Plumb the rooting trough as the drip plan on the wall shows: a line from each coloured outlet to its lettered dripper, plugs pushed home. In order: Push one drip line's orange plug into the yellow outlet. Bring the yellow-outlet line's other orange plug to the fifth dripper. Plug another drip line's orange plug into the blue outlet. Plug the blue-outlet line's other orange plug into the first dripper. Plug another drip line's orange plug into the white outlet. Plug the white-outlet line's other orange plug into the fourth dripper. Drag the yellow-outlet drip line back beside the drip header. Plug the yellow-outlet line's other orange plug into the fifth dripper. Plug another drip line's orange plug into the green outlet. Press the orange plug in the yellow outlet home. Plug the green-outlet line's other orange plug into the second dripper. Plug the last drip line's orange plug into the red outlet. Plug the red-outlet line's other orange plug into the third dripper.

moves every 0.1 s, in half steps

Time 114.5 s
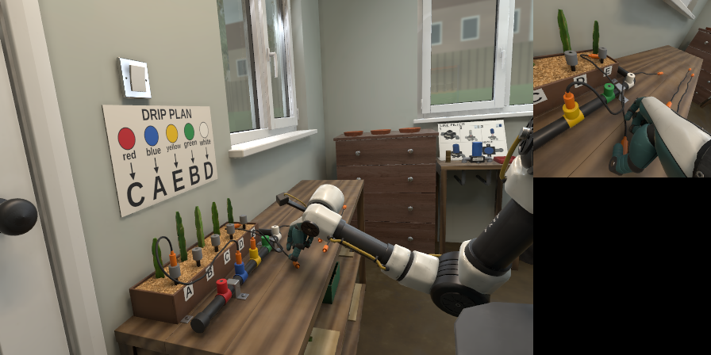C510 R509596460462592499495500600029t516517607i516577608m507544574r490541566l478539560e588587392

R500480498t501510500i501490500
R500460498500498502500t500507499i501493498m500500499r500500499l501500499
R500430498t500502500i500496500m500500501r500499500l501500500
R502412498498496502500t500499500i500497501
R500392498498496502500t501500500i500497501r500500501
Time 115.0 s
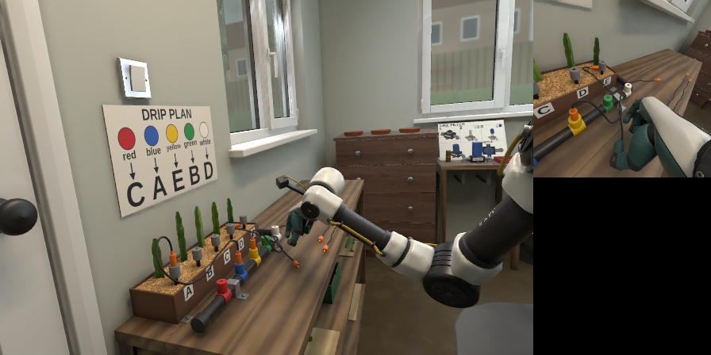C510 R509583460460592497494500600020t517522607i517569608m507544575r490540566l479539560e587584396

R500388500498494502500t500502500
R500404498t500504500
R502430498498496502500t501510497i502490496m500500498r500500498l500500499
R502462496t500503500i500499500m499500500r500500499l500499500
R502482498t501505498i501495498m500500499r500500499l500500499
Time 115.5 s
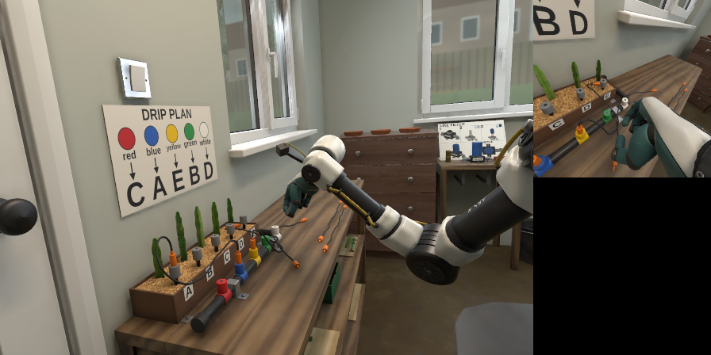C510 R509567460459591495491502600010t517529606i518563607m506544574r490540565l479539559e583576404

Rt500497501i499505501m500500501r500500501l500500501
Ri499504501
hold
B500497500
B502487500
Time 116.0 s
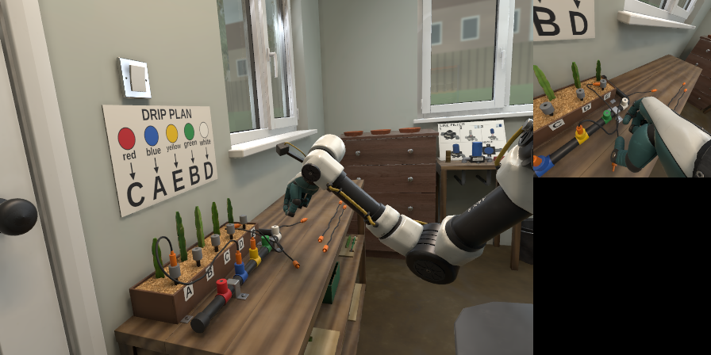C510 R509566460459591495491502600014t517527606i517567608m506544574r490540566l479539560e583576405

B503474500
B505460499
B506451499
R502498502500500500500 B507446499
B507446500
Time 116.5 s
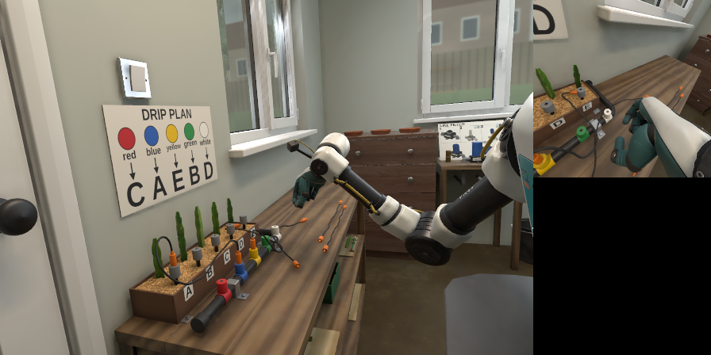C510 R518567483459591495491502600014t517527606i517567608m506544574r490540566l479539560e591576424

B506450500
B505458499
B504469499
B502484500
hold
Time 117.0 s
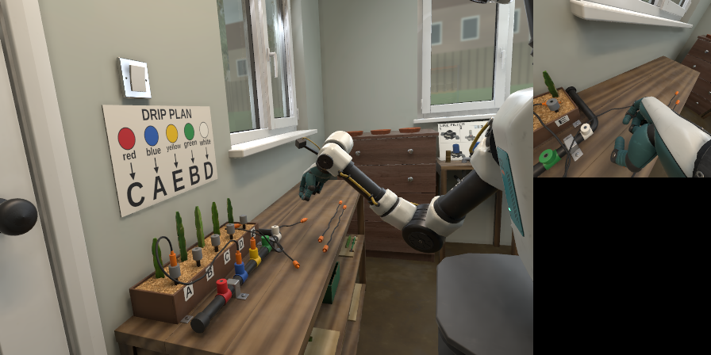C510 R524567498459591495491502600014t517527606i517567608m506544574r490540566l479539560e596576441

hold
hold
hold
hold
hold
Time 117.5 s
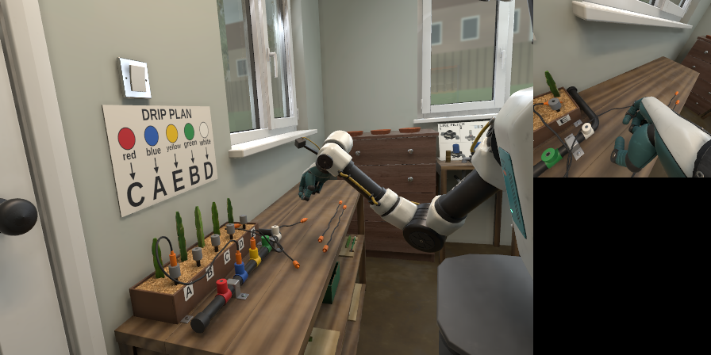C510 R524567498459591495491502600014t517527606i517567608m506544574r490540566l479539560e597576441

hold
hold
hold
hold
R498498490500490500500
R497498482500478500500
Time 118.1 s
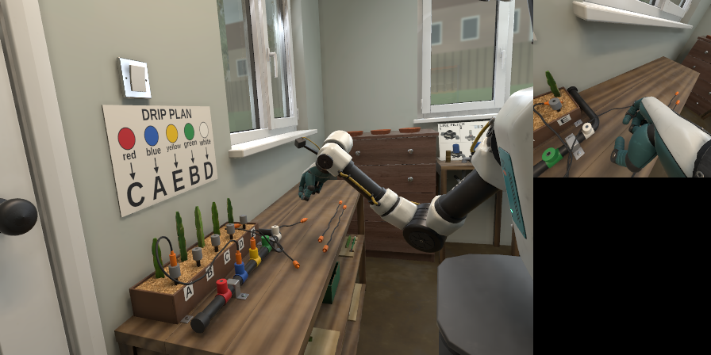C510 R524567497459591494490502599014t517527606i517567608m506544574r490540566l479539560e597576442

R493500472498464502500
R492500466498456504500
R490502460498450504500
R488500455498444502500
R486500455498442502500
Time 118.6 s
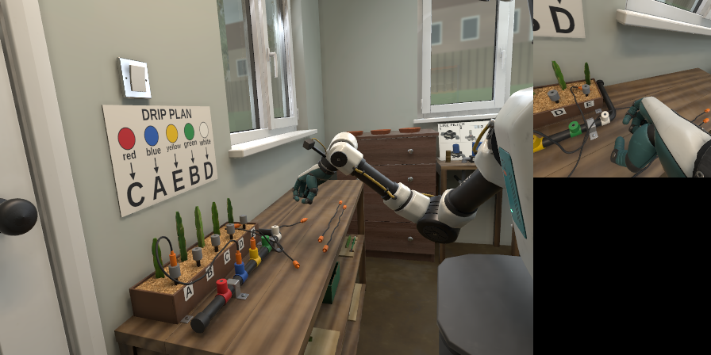C510 R521568489463591479455502589014t517527606i517567608m506544574r490540566l479539560e609572447

R486502455498440504500
R486506453498442504500
R484508451496442504500
R482514449496442504500
R482522447498442504500
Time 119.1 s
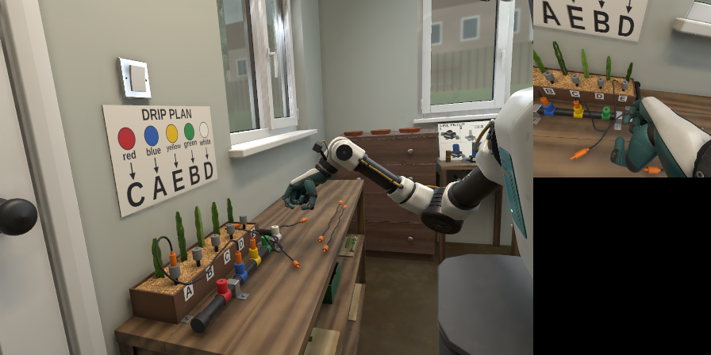C510 R518570477476589462419503558014t517527606i517567608m506544574r490540566l479539560e612569450

R483532443498442504500
R483538439498442504500
R483542439498442504500
R483546439498442502500
R483556443498446502500
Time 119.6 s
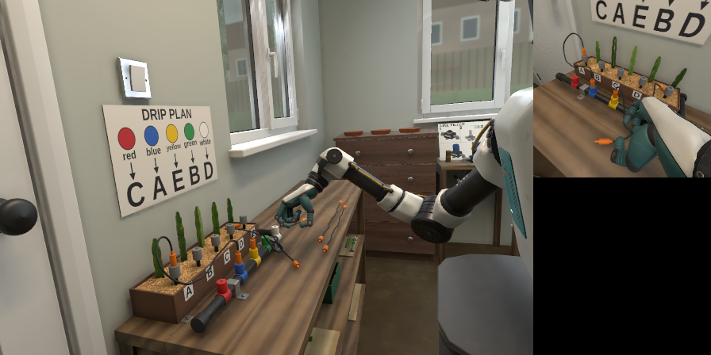C510 R515581463495588453401501513014t517527606i517567608m506544574r490540566l479539560e603573445

R486562451498452502500
R491566468498464502500
R497558482500474502500
R500546492500486500500
R500534496500492500500
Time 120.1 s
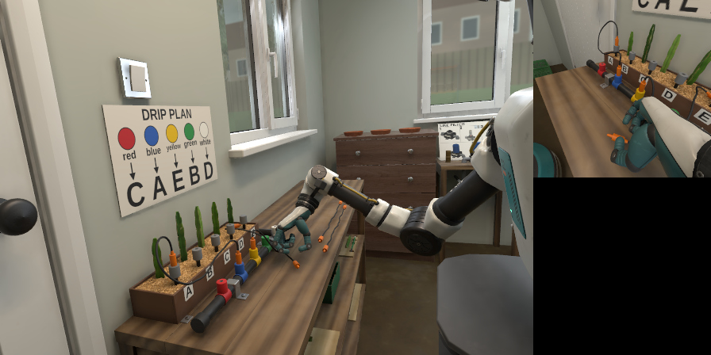C510 R513595456507587452401500485014t517527606i517567608m506544574r490540566l479539560e594577439

R500516498
hold
R500496498502500500500
hold
hold
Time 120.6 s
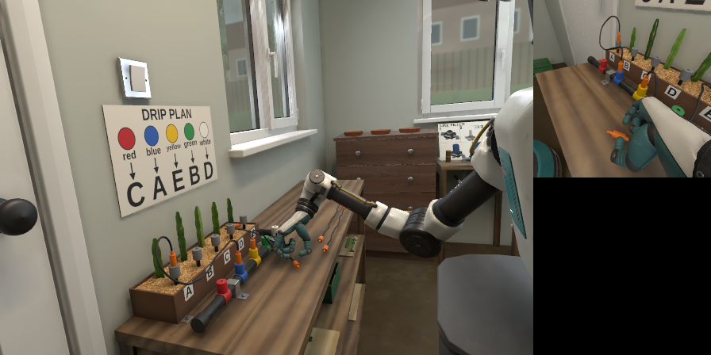C510 R513598456508587452401500483014t517527606i517567608m506544574r490540566l479539560e593578438

hold
hold
R502512498
R502526498
R502532498
R500522500
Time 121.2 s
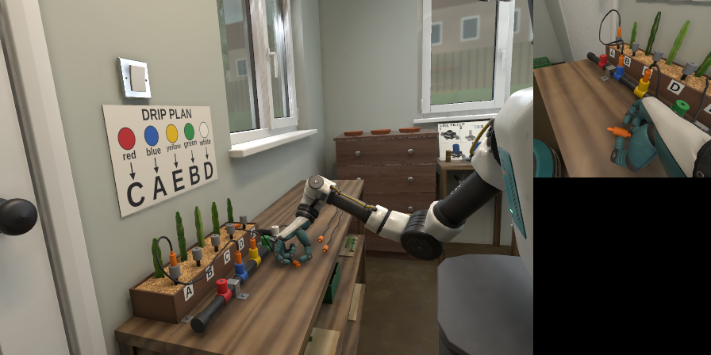C510 R513603456508587452401500483014t517527606i517567608m506544574r490540566l479539560e593579437

R500512500
hold
R500498498500502500500
Rt500505500i501495500
hold
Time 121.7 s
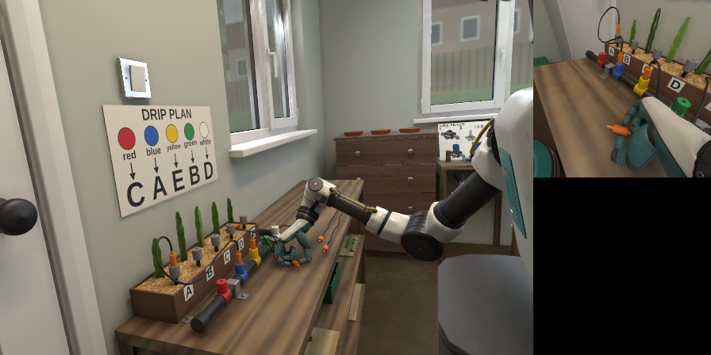C510 R513604457507587452401500484010t517529606i518565608m506544574r490540566l479539560e593579437

Ri501495500
Ri500495500
Rt500501500i500495500
Rt500502500i500495500
Rt500503500i500499500
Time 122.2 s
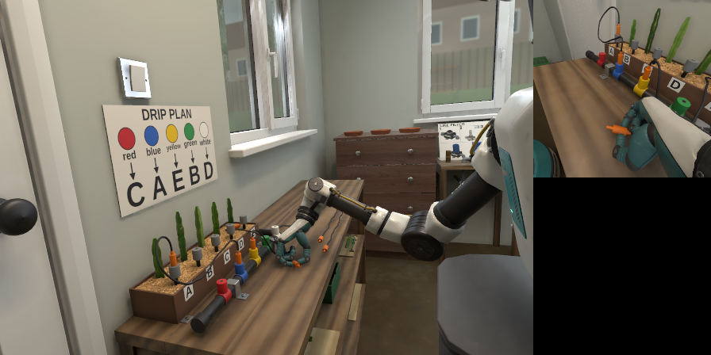C510 R513604457507587452401500484004t517532607i518559608m506544574r490540566l479539560e593579437

Rt501509496i502490495m500500498r500500499l500500498
Rt502519489i504481488m500500497r500500497l500500497
Rt504526482i506475480m500500497l501500497
Ri506476481m500500497r500500497l501501497
Rt504526482m500500497r500500497
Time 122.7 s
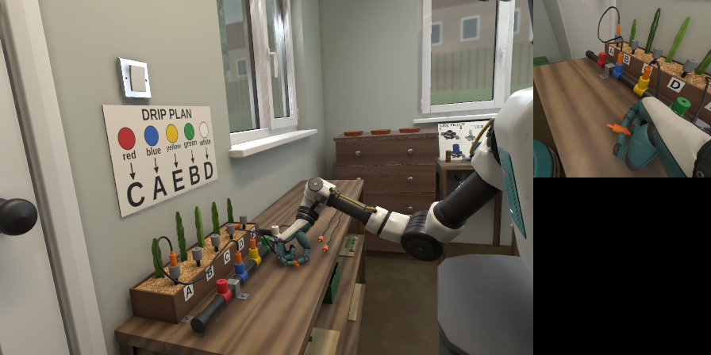C510 R513604457508587452401500484000t518535606i519557607m506544570r490540562l479540556e593579437

Rm500500497r500500497l500500498
Ri506475482m500500497r500500497l500500498
hold
Ri506475481m500500497r500501497l500501498
hold
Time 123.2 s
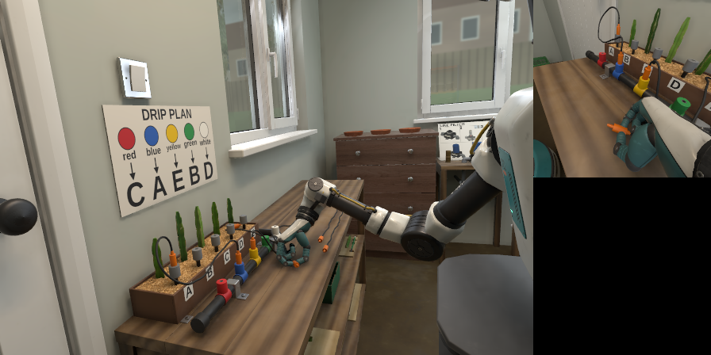C510 R513604457508587452401500484000t518536606i518557608m507544566r490540558l479541553e593579437

Rt503526481m500500497l500501498
hold
R502492498m500501498r499501499
R502482498
R500466500502498502500
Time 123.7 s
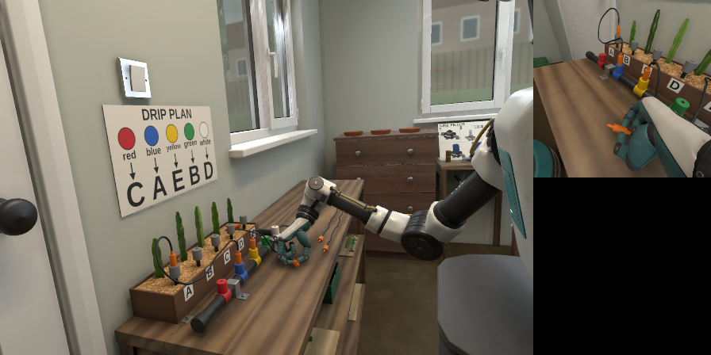C510 R513602457508587452401500484000t518536606i518557608m507545563r490542557l478541552e594579437

R498452502508498504500t504526481r500502499l500501499
R496446510516496507500
R493452518528494511500
R491456528537490518500
R490456536547488522500
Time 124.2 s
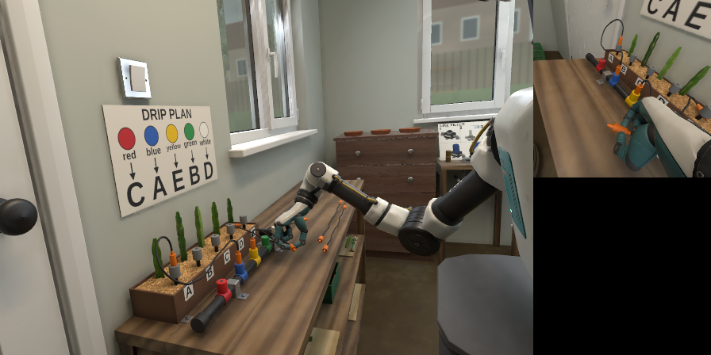C510 R511592462501596471402495479000t518536606i518557608m507545563r490543556l478542551e593577439

R490452540551486524500
R488450542553486524500
R488452540553486524500
R488452542555486524500
R488456542555486524500
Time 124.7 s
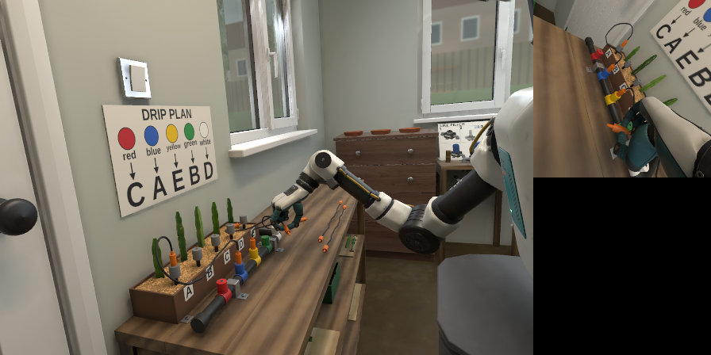C510 R507581474482597513408488463000t518536606i518557608m507545563r490543556l478542551e594576440

R488462544555486526500
R488470544553486526500
R490476546555486526500
R490480548555486524500
R490486548555486524500
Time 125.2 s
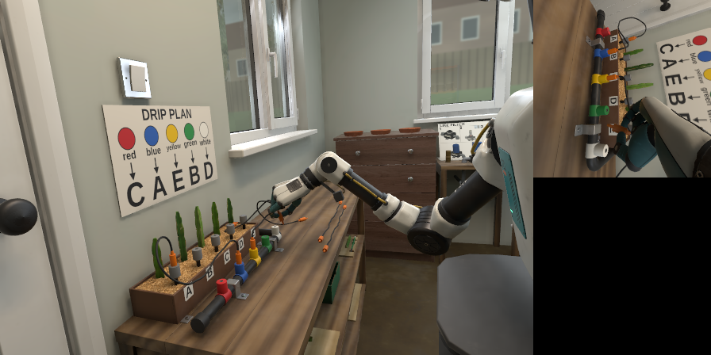C510 R504575487460577550416490447000t518536606i518557608m507545563r490543556l478542551e599578440

R488488550553486524500
R488490550551488524500
R488496546547488524500
R490510538539490520500
R491522526529494513500
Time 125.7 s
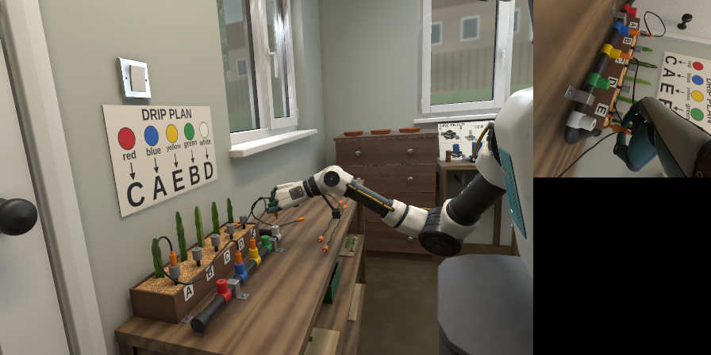C510 R500574499443545568422498437000t518536606i518557608m507545563r490543556l478542551e606579440

R493526514518496509500
R496522504508498504500
hold
hold
hold
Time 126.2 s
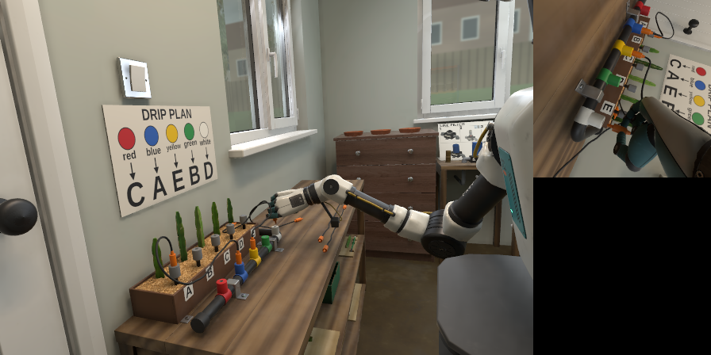C510 R499578501441540570423499436000t518536606i518557608m507545563r490543556l478542551e607580438

R500496496
hold
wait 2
R500500498498500502500
R500502500494500502500
R500506500
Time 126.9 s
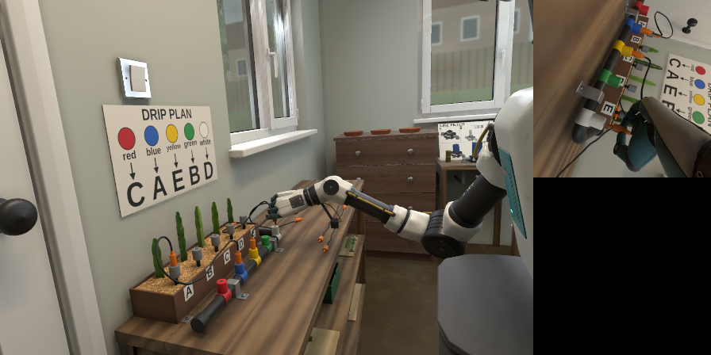C510 R499579501441541569423497436000t518536606i518557608m507545563r490543556l478542551e607580438

R500506498
R500510496
R502512496500500502500
R502512498498500504500
R504516500494500506500
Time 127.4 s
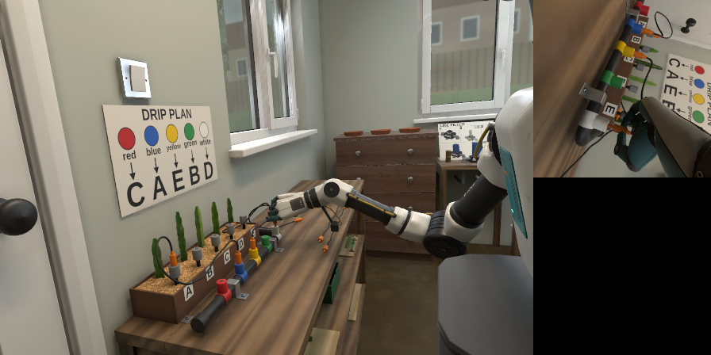C510 R499581501440540569423495436000t517536606i518557608m507545563r490543556l478542551e607580438

hold
hold
hold
hold
hold
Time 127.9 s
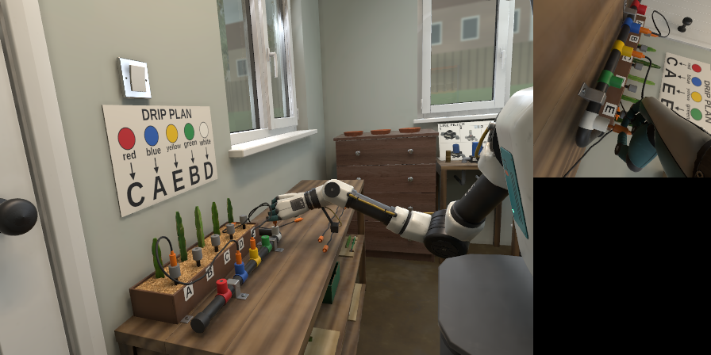C510 R499581501439541568424492436000t516536606i518557608m507545563r490543556l478542551e608580438

R502500496502500496500
R500488496504500492500
R500486498508500498500
R498488498508500506500
R500494496506500508500
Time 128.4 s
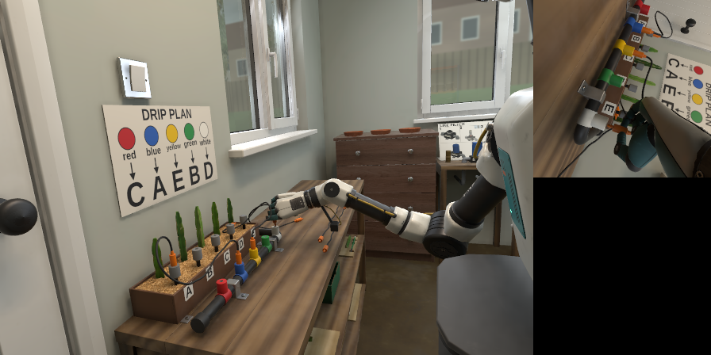C510 R499580501439538570423495436000t517536606i518557608m507545563r490543556l478542551e608580438

R500500496
R500506498
R500510498
R502512498498500504500
R504514500496500506500
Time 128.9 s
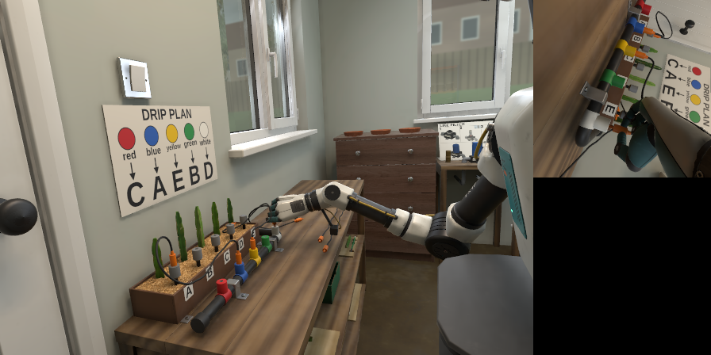C510 R499581501438536570424493436000t516536606i518557608m507545563r490543556l478542551e608581437

R504512500
R502510500498502502500
hold
hold
R502504498
hold
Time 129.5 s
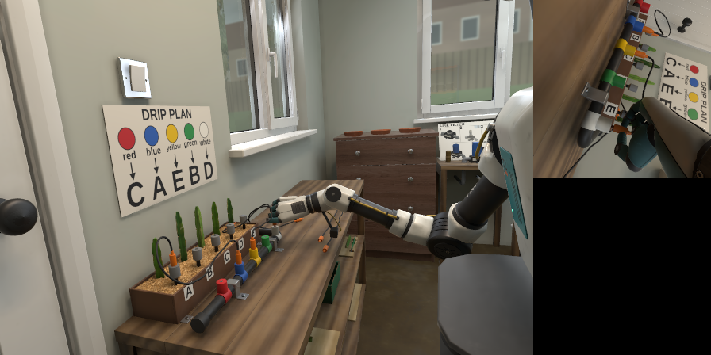C510 R499582501438536570423490437000t516536606i518557608m507545563r490543556l478542551e609581437

hold
R502510498496498502500
R502522498490498510500
R504534498485500515500
R504544498481500517500
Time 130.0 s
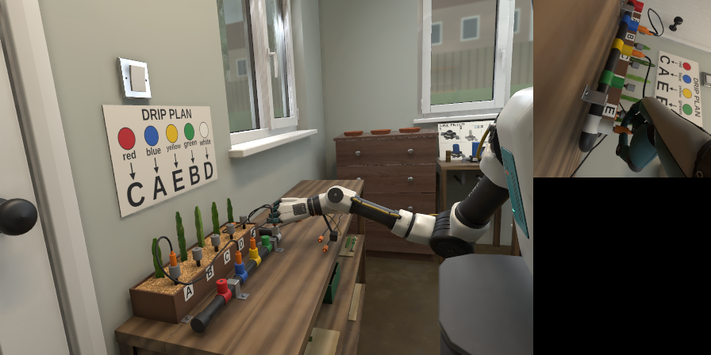C510 R499583501435535567425481437000t513537606i518558608m507545563r490543556l478542551e611581438

R504544498483500513500
hold
R502530500
hold
hold
R502512500500500498500
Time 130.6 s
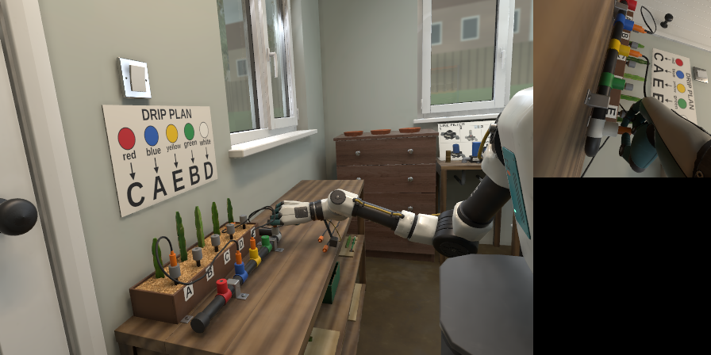C510 R499585501433535565426473438000t510538604i518558608m507545563r490543556l478542551e612581438

R502500500500500500500t509519488i505479486
R500498500t503507497i501492496
R500498500502500500500t500499500i500501500
Rt500497500i500503500
Rt500495500i500504500
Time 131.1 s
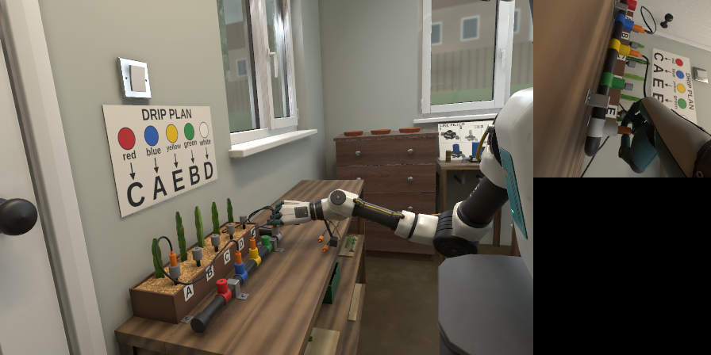C510 R499585501433534565426473438003t510535605i518561608m507545563r490543556l478542551e613581438

Rt503489502i499509499m500499505r500498503l501498503
Rt506492502i499509499m500499506l501497504
Rt506496501i499504500m500500506r500498506l500499504
R504494494m500500506r500500504l500499502
R513490487i500498500m500500505r500500503l500500502
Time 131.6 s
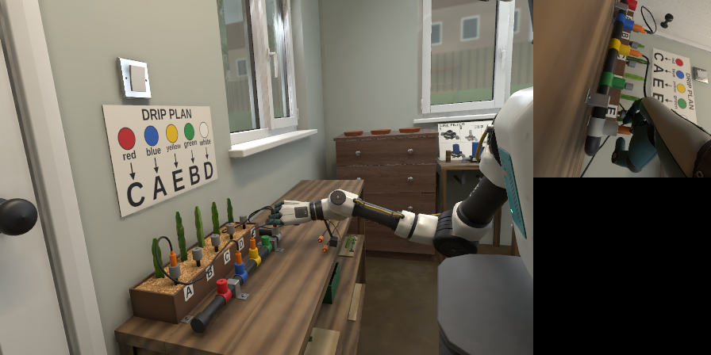C510 R499585501433534565426473438014t516527606i517568608m507544571r490541562l478540555e613581438

R523482477t501500500m500500504r500500502
R538468462498500500500r500500502l500500502
R544452454494500498500r500500502
R530426463484500493500r500500502l500500502
R507408482476498489500l501500502
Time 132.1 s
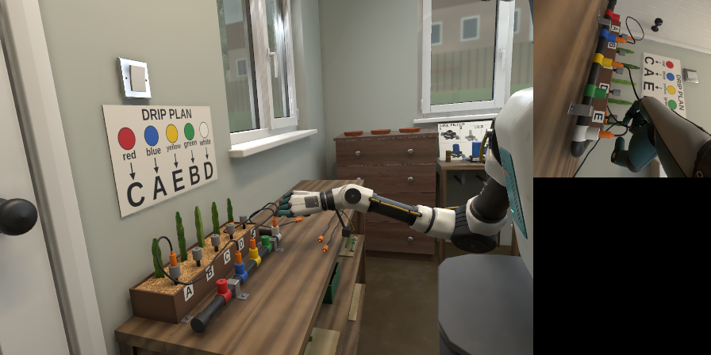C510 R507575493433540563426471440014t517527606i517567608m507544574r490541565l478540558e625578439

R492414498474498489500r500499501
R490434502480498491500
R494462500488500495500
R498480498
Rl500499500
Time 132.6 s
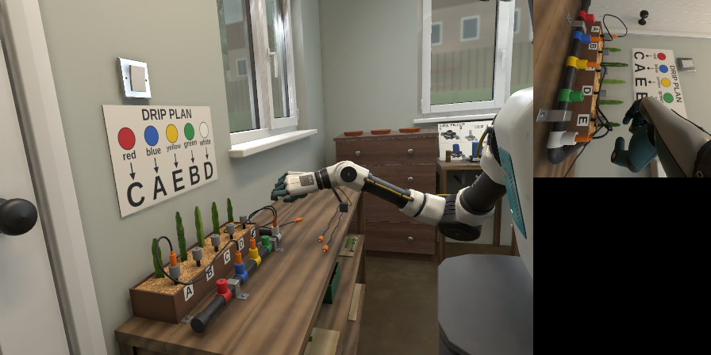C510 R505564493435551557424468443014t517527606i517567608m507544574r490540566l479540559e620573446

hold
hold
B503497500
B511488500
B520479500
B523475500
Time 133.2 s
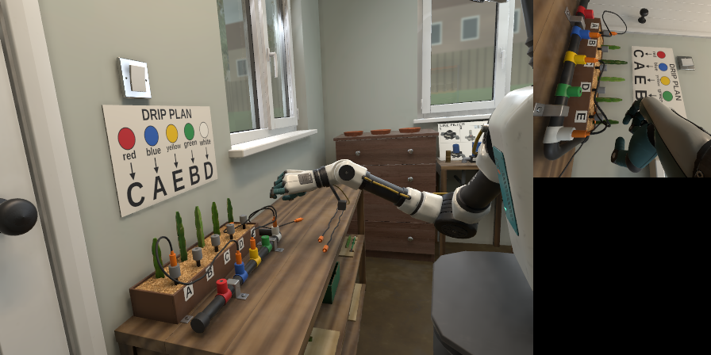C510 R504564498435550557424468443014t517527606i517567608m507544574r490540566l479539559e619573452

B518481500
hold
hold
hold
hold
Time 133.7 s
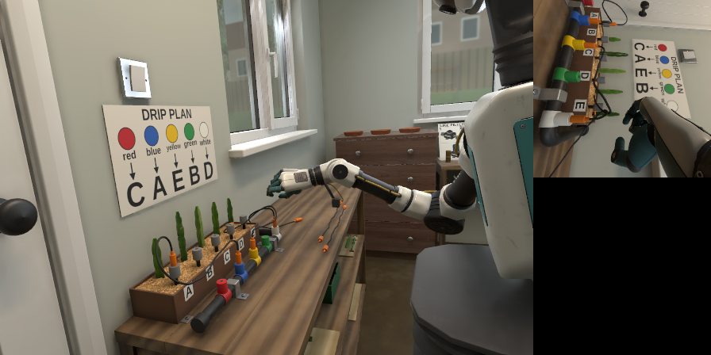C510 R502563504435550557425468443014t517527606i517567608m507544574r490540566l479539559e618573458

hold
hold
hold
hold
hold
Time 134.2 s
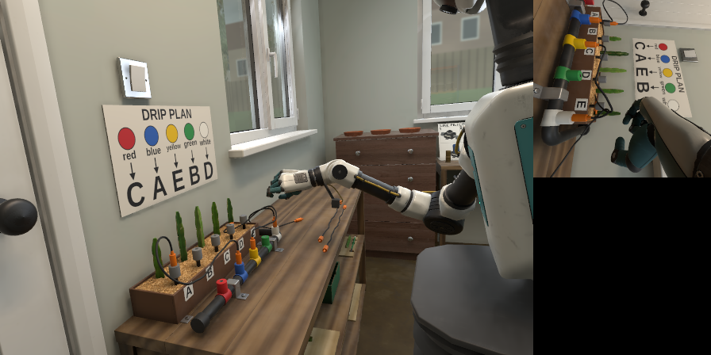C510 R502564505435551557424468443014t517527606i517567608m507544574r490540566l479539559e617573458

hold
hold
R510492504498508500500
R519488515494518498500
R533484525488530495500
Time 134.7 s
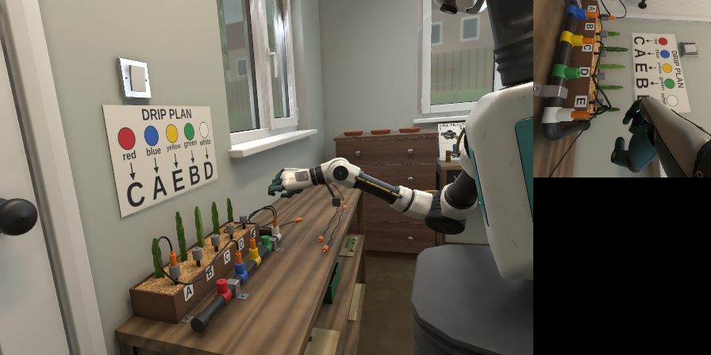C510 R505563507440553560420467449014t517527606i517567608m507544574r490540566l479539559e618573458

R542482536484540493500
R550478544480548491500
R554476550480552491500
R554478554480554491500
R550486554480556491500
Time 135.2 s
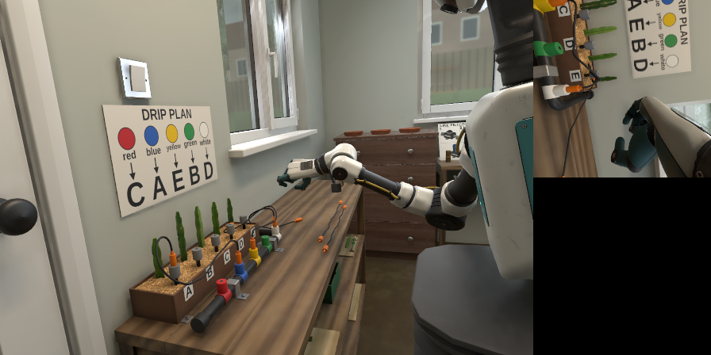C510 R518560519470567568406468490014t517527606i517567608m507544574r490540566l479539559e619571459

R540500556478556491500
R529514559478556489500
R517530561478556489500
R509542562480556489500
R501554562480554489500
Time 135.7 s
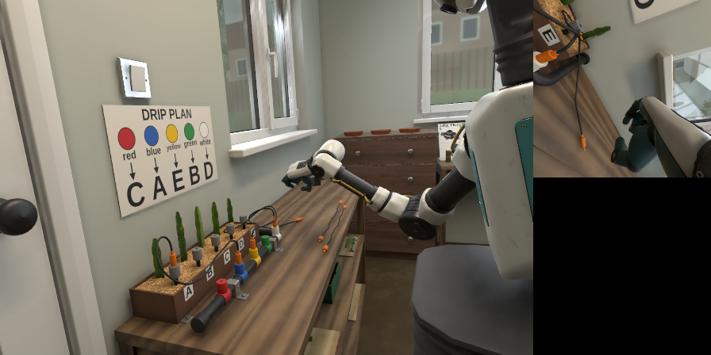C510 R525567534506579561410477538014t517527606i517567608m507544574r490540566l479539559e600574456

R497560564478554489500
R493562562478552491500
R493562562480552491500
R496562554484546491500
R496566544484542491500
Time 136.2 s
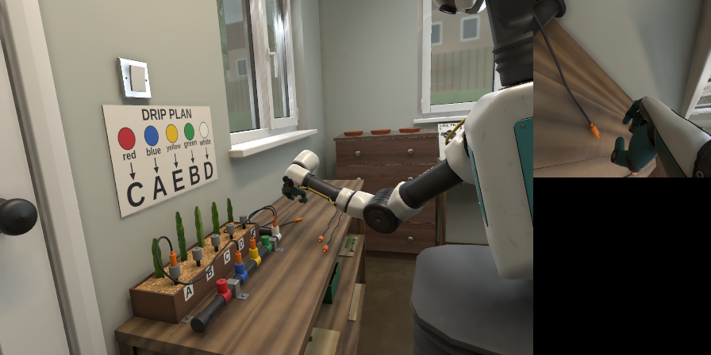C510 R525583549533587538433493574014t517527606i517567608m507544574r490540566l479539559e576567455

R497568528488534493500
R497566516492524494500
R498556504494514496500
R500540498496508498500
R500522496
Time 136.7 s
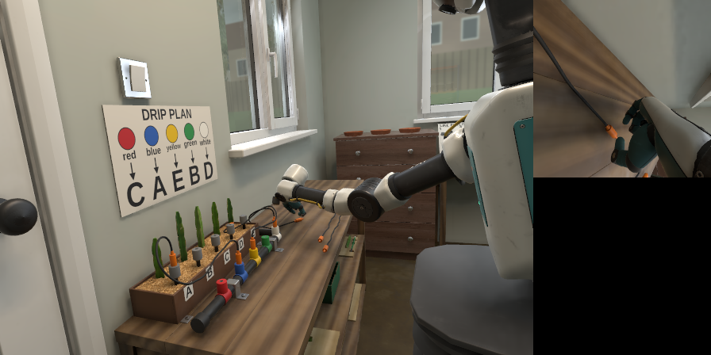C510 R525597552541587526446500584014t517527606i517567608m507544574r490540566l479539559e566558455

R500508496500502500500
hold
hold
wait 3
R502508498
R504520498
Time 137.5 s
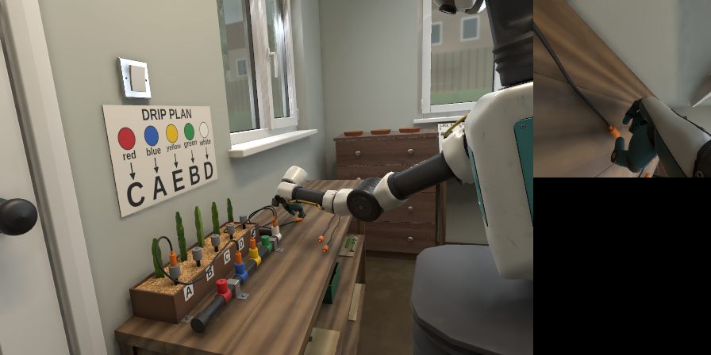C510 R525598552541587526447500584014t517527606i517567608m507544574r490540566l479539559e565558455

R504526498500498500500
R502520498
R502510496
R500500496
R502496496
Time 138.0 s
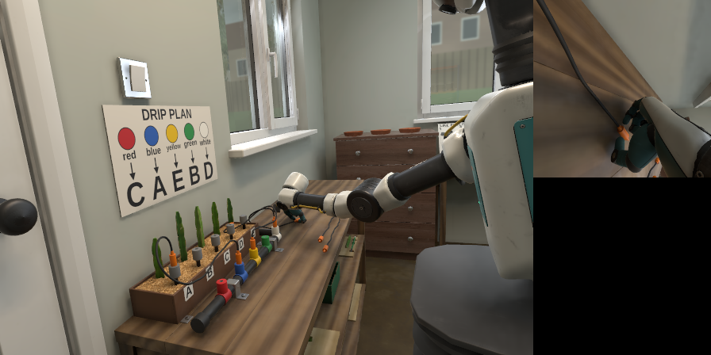C510 R525603552541587526446500584014t517527606i517567608m507544574r490540566l479539559e565558455

Rt501505500i501495500
hold
Ri501495500
Rt500502500i500495500
Ri500495500
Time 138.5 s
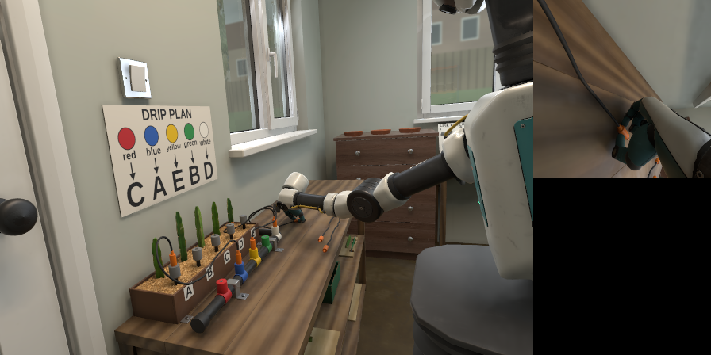C510 R525603552541587526446500584006t518532606i518561608m507544574r490540566l479539559e565558455

Rt500502500i500495500
Rt500503500i500500501
Rt501504498i501496498
Rt502514492i503486491m500500497r500501498l500501498
Rt503522485i505478483r500500497l501500497
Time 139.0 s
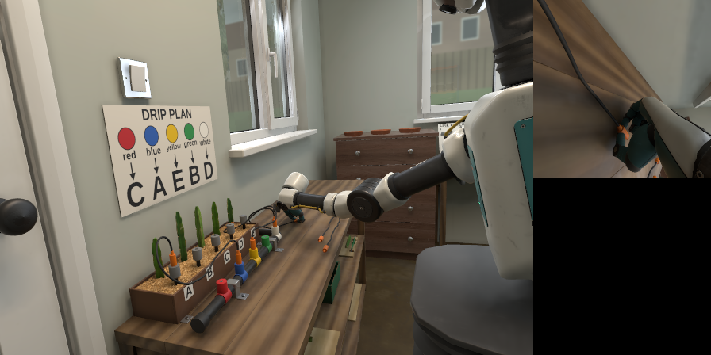C510 R525603552541587526446500584002t518534606i519558608m507544572r490540564l478539558e565558455

Rt503523485i505478483m500500497r500500497l501501497
Rt502521487i504480486m500500497r500500497l501501497
Rt501516491i503483490m500500497r500500497
Rt500512494i502487493m500500497r500500497l500500498
Rm500500497r500500497l500500498
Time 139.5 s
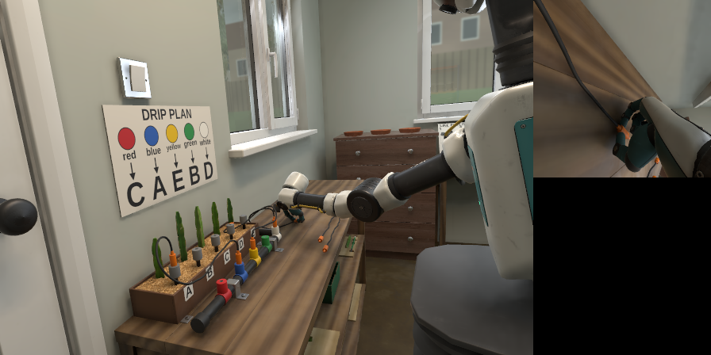C510 R525603552541587526446500584001t518535606i523557608m507544568r490540560l479540554e565558455

Rt501513492i501486491m500500497l500500498
Rt503515491i498485489m500500497r500501498l500501498
Rt504518490i500482487m500500497r500501498
Rt503514493i502485491m500500497l500501498
Rt503513493i503486491m500501498r499501499
